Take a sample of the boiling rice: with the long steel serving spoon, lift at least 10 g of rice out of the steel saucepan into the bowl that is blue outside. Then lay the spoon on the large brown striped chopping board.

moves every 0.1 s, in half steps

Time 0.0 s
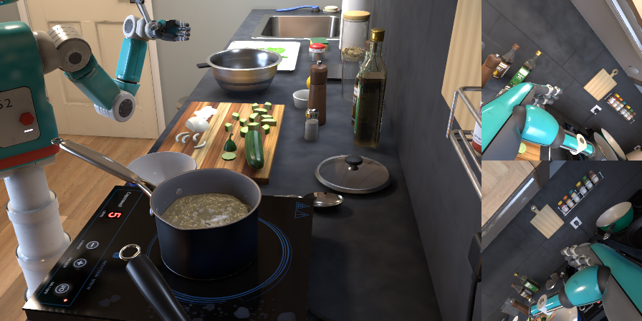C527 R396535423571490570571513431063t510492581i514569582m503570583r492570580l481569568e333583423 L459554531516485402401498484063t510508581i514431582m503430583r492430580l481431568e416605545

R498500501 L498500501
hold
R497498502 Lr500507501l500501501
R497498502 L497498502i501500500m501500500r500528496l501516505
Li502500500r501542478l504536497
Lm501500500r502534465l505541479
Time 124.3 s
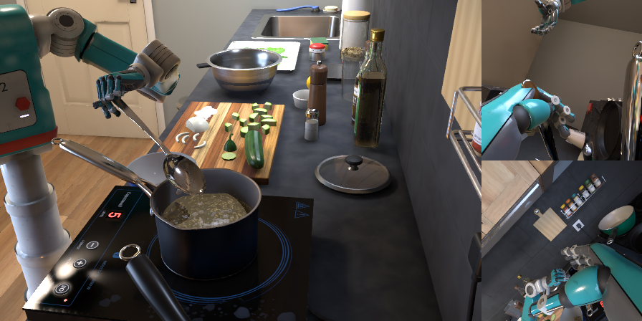C527 R396526423571490570571513431063t510492581i514569582m503570583r492570580l481569568e327570423 L444565431486566426556567549000t510448572i512478577m501487571r493471537l485472534e450578510

Li495509493
hold
hold
Li494510492
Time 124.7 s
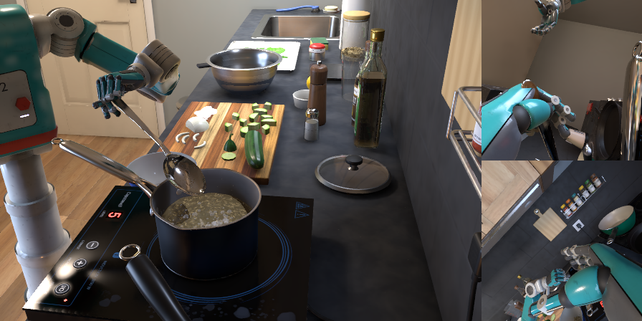C527 R396526423571490570571513431063t510492581i514569582m503570583r492570580l481569568e327570423 L444565431486566426556567549000t510448572i512477578m501487571r493471537l485472534e450578510

hold
hold
hold
hold
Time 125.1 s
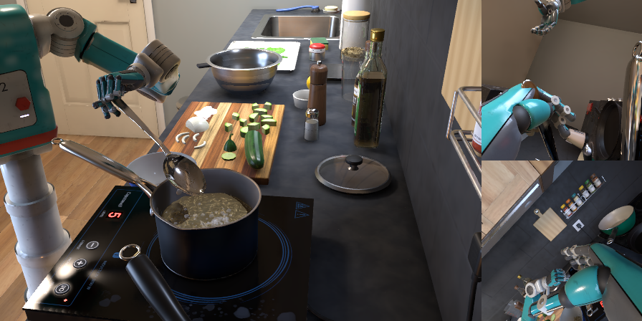C527 R396526423571490570571513431063t510492581i514569582m503570583r492570580l481569568e327570423 L444565431486566426556567549000t510448572i512477578m501487571r493471537l485472534e450578510

hold
hold
hold
hold
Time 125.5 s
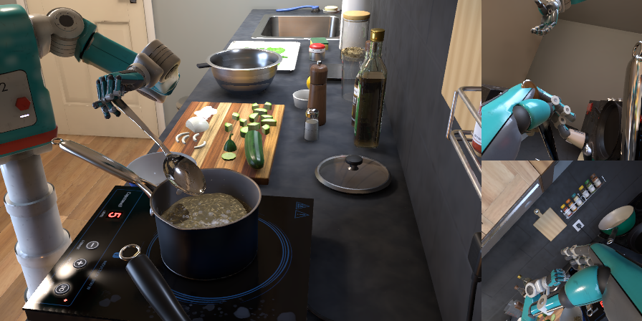C527 R396526423571490570571513431063t510492581i514569582m503570583r492570580l481569568e327570423 L444565431486566426556567549000t510448572i512477578m501487571r493471537l485472534e450578510

hold
hold
hold
hold
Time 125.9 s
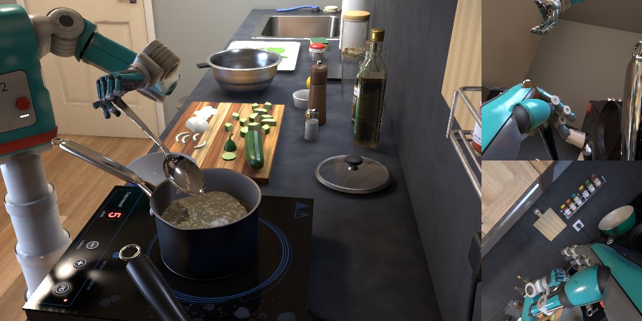C527 R396526423571490570571513431063t510492581i514569582m503570583r492570580l481569568e327570423 L444565431486566426556567549000t510448572i512477578m501487571r493471537l485472534e450578510

hold
hold
hold
hold
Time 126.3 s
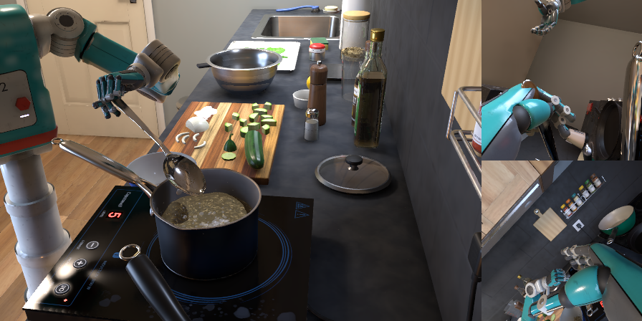C527 R396526423571490570571513431063t510492581i514569582m503570583r492570580l481569568e327570423 L444565431486566426556567549000t510448572i512478578m501487571r493471537l485472534e450578510

hold
hold
hold
hold
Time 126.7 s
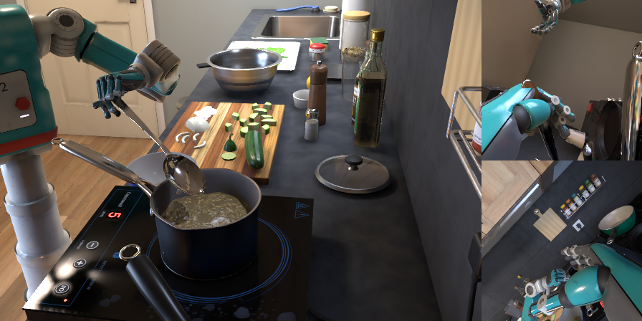C527 R396526423571490570571513431063t510492581i514569582m503570583r492570580l481569568e327570423 L444565431486566426556567549000t510448572i512478578m501487571r493471537l485472534e450578510

hold
hold
L500496500501500502500
L505488492513500513500
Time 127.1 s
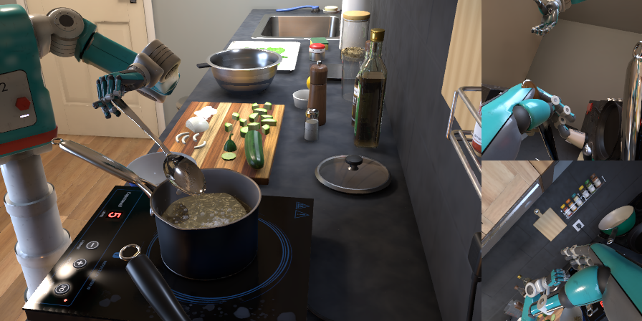C527 R396526423571490570571513431063t510492581i514569582m503570583r492570580l481569568e327570423 L444565431485566427556567549000t510448572i512478578m501487571r493471537l485472534e450578510

L510478482526498527500
L516474472534498533500
L523478465536500536500
L525488464536500536500
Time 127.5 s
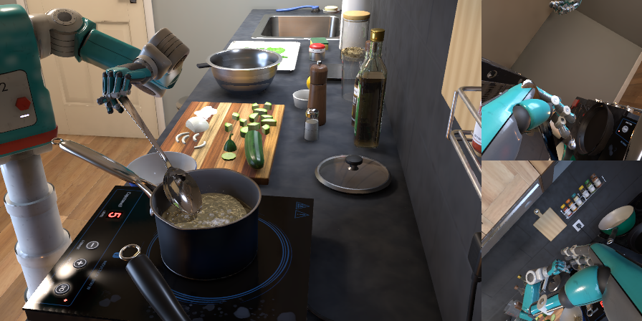C527 R396526423571490570571513431063t510492581i514569582m503570583r492570580l481569568e327570423 L447561425468576444540565565000t510448572i512478577m501487571r493471537l485472534e451570500

L522498468531500532500
L517510473525500525500
L510522482518500517500
L500526493i495509493
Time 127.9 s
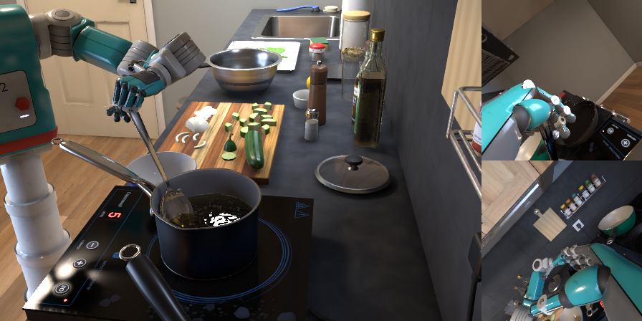C527 R396526423571489570571513431063t510492581i514569582m503570583r492570580l481569568e327570423 L451564419453578459528557577000t510448572i512478577m501487571r493471537l485472534e448563489

L495528499499498498500
L490530504488498488500
L489530505482498483500i494510492
L491532501480498479500
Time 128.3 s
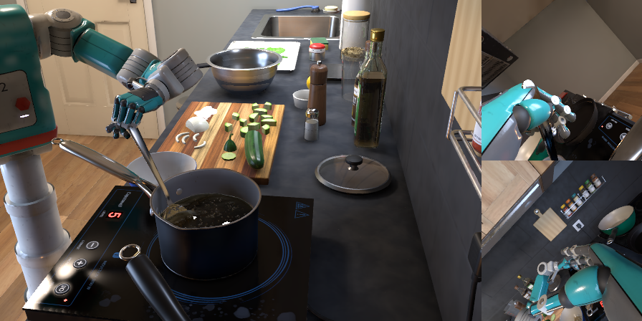C527 R396526423571490570571513431063t510492581i514569582m503570583r492570580l481569568e327570423 L450570418458578454531560574000t510448572i512477578m501487571r493471537l485472534e448568491

L497534495481498481500t505491492i495509493m500498502
L501532495483494484500t504497499i497506496m501495505r501500500
L504528495486490485500t505494496i496507495m501496504
L508524498489490486500t506489491i494509493m500499501
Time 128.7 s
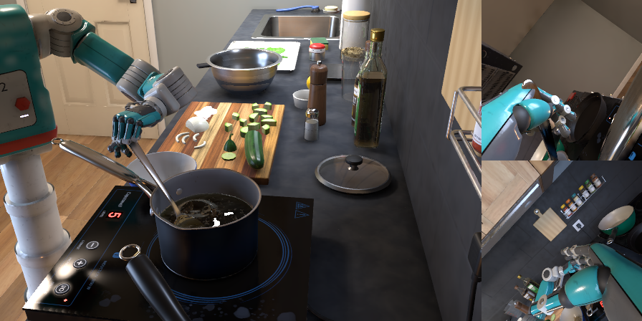C527 R396526423571489570571513431063t510492581i514569582m503570583r492570580l481569568e327570423 L450577416471576443536565567000t509451574i513476579m501486572r493471537l485472534e446574493

L512520504490492487500t508484484i493512491m500500499
L508516516488496488500t507485485r500501500
L498512532487500487500t507487487e504518533
L487502548487506487500t507491492i493511491m500498502e508518547
